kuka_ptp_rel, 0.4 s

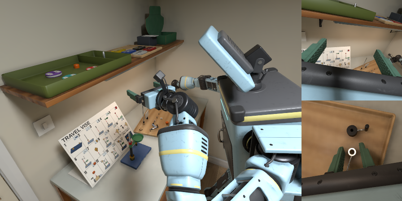R joints 63 68 -66 40 -52 52 -72, 491 -689 31, 55 20 -81, 36 -93 2, 34. L joints 95 52 -46 132 56 -53 -133, 450 105 526, 73 -67 -7, -68 -74 1, 110. Torso joints 495. Base. Camera 294 649 782, 20 -85 -48, -98 -21 -4

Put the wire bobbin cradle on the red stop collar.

R: PTP_REL {A1 0.03, A2 -0.05, A3 0.00, A4 -0.09, A5 -0.01, A6 0.03, A7 -0.03}
R: GRIP(0.0)
